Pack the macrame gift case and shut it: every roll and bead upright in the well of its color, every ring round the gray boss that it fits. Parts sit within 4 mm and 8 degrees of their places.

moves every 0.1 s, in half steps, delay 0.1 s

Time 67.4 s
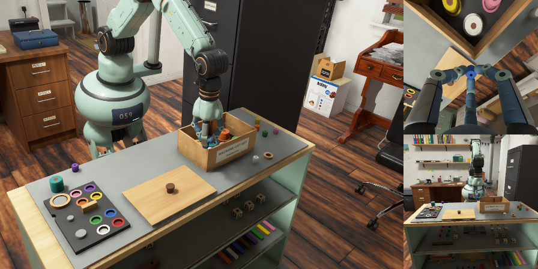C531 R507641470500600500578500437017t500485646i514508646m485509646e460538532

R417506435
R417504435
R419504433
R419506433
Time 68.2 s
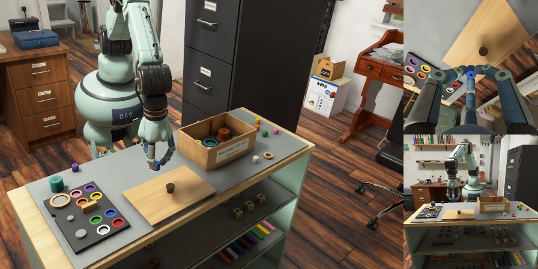C531 R471644441500600501578500437017t500485646i514508646m485509646e446546516

R419518433
R421524437
R425534439
R434544445
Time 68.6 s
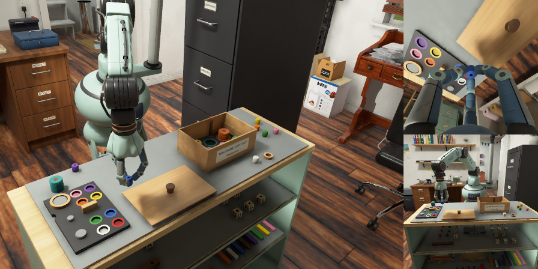C531 R456648429500600501578500437017t500485646i514508646m485509646e440553510

R453550461
R470548476
R485538488
R495526496
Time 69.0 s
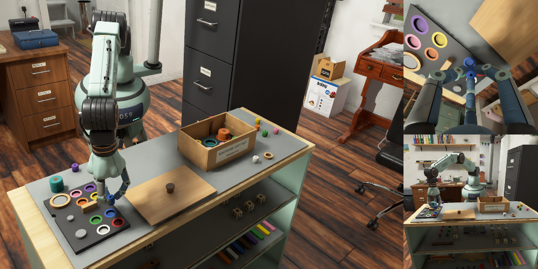C531 R446659421500600501578500437017t500485646i514508646m485509646e434567502

R500512500
hold
hold
hold
hold
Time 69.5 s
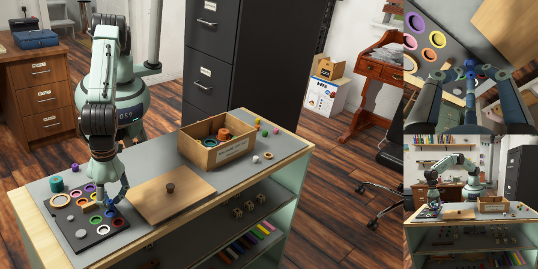C531 R446661421500600500578500437017t500485646i514508646m485509646e434567502

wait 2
R500508500
R498516501
R498522501
R498524501
R500522500i487494493m510493495
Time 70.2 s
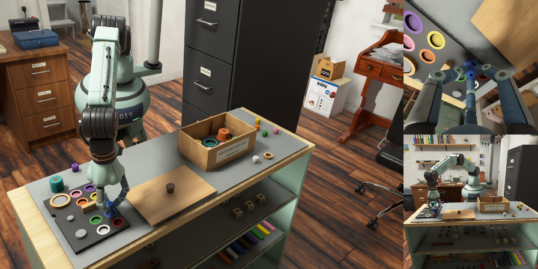C531 R446664421500600500578500437017t500485646i514508646m485509646e434569501

R500518500t500507497i490496495m508495496
R500510500t500502499i497498499m503498499
R500504500t500499500i501500500m500501500
R500502500t500497500i503501500m498502500
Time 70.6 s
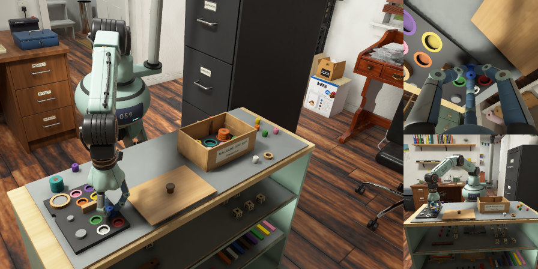C531 R446668421500600500578500437018t500484647i515509647m484509646e435571501

Rt500496500i504502500m496502500
hold
Rt500497500m499501500
R500498500t500498500
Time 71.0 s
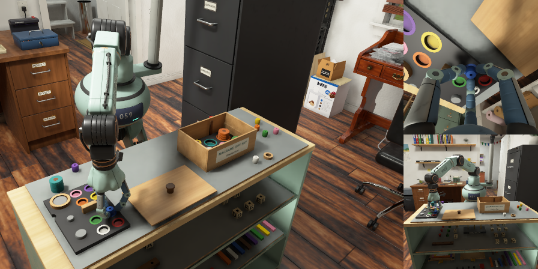C531 R446668421500600500578500437025t500480647i518510647m481511646e435571501

R500488500t500498500i501501500m500501500
R500474500
R494464506m499500500
R486462516t500498500i502501500m498501500
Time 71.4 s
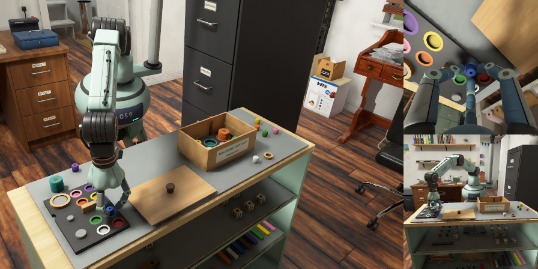C531 R446664421500600500578500437029t500478647i519511647m481512646e434568502

R471468536
R457478554
R445488569
R436496577
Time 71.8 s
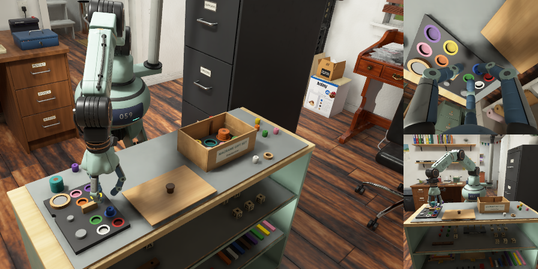C531 R438658430500600500578500437032t500476647i521512647m479512646e431552508

R434502578
R435504580501500502500
R433504581
R434504578
